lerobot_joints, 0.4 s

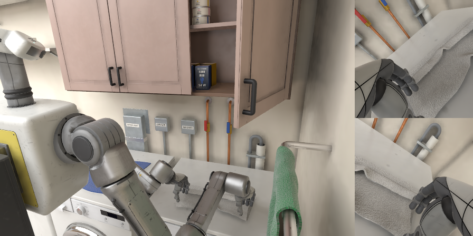R joints -4 27 17 104 27 -66 2, 502 -565 58, 6 -1 -100, 98 -20 6, 47, tips 13 19 134, 25 83 136, 6 83 135, -11 83 131. L joints 65 -10 -99 75 22 -80 108, 489 -283 59, 6 -1 -100, -99 14 -6, 47, tips 13 -19 134, 25 -83 135, 6 -83 135, -11 -83 131. Torso joints 888. Camera -328 -644 754, 87 38 -32, 39 -92 -5
{"right_j1.pos": -4.1, "right_j2.pos": 27.0, "right_j3.pos": 17.1, "right_j4.pos": 104.4, "right_j5.pos": 26.9, "right_j6.pos": -65.8, "right_j7.pos": 1.8, "right_grip.pos": 46, "right_thumb_x.pos": 13.4, "right_thumb_y.pos": 19.5, "right_thumb_z.pos": 134.3, "right_index_x.pos": 24.7, "right_index_y.pos": 82.7, "right_index_z.pos": 135.6, "right_middle_x.pos": 6.4, "right_middle_y.pos": 83.1, "right_middle_z.pos": 135.2, "right_ring_x.pos": -11.3, "right_ring_y.pos": 83.2, "right_ring_z.pos": 131.4, "left_j1.pos": 65.0, "left_j2.pos": -10.4, "left_j3.pos": -99.3, "left_j4.pos": 75.0, "left_j5.pos": 22.4, "left_j6.pos": -80.0, "left_j7.pos": 108.5, "left_grip.pos": 46, "left_thumb_x.pos": 13.5, "left_thumb_y.pos": -19.2, "left_thumb_z.pos": 133.7, "left_index_x.pos": 24.7, "left_index_y.pos": -82.5, "left_index_z.pos": 135.2, "left_middle_x.pos": 6.3, "left_middle_y.pos": -82.8, "left_middle_z.pos": 135.2, "left_ring_x.pos": -11.2, "left_ring_y.pos": -83.3, "left_ring_z.pos": 131.4, "t1.pos": 887.5}

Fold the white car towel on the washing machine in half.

{"right_j1.pos": -4.2, "right_j2.pos": 25.8, "right_j3.pos": 16.0, "right_j4.pos": 99.2, "right_j5.pos": 27.0, "right_j6.pos": -60.5, "right_j7.pos": -1.0, "right_grip.pos": 46, "right_thumb_x.pos": 13.0, "right_thumb_y.pos": 19.3, "right_thumb_z.pos": 134.3, "right_index_x.pos": 24.7, "right_index_y.pos": 82.9, "right_index_z.pos": 135.6, "right_middle_x.pos": 6.4, "right_middle_y.pos": 83.8, "right_middle_z.pos": 134.9, "right_ring_x.pos": -11.3, "right_ring_y.pos": 83.2, "right_ring_z.pos": 131.3, "left_j1.pos": 62.3, "left_j2.pos": -12.3, "left_j3.pos": -102.9, "left_j4.pos": 69.3, "left_j5.pos": 20.8, "left_j6.pos": -76.1, "left_j7.pos": 110.6, "left_grip.pos": 46, "left_thumb_x.pos": 13.1, "left_thumb_y.pos": -18.8, "left_thumb_z.pos": 133.6, "left_index_x.pos": 24.9, "left_index_y.pos": -82.3, "left_index_z.pos": 135.2, "left_middle_x.pos": 6.3, "left_middle_y.pos": -83.4, "left_middle_z.pos": 135.0, "left_ring_x.pos": -11.3, "left_ring_y.pos": -83.3, "left_ring_z.pos": 131.3, "t1.pos": 889.0}
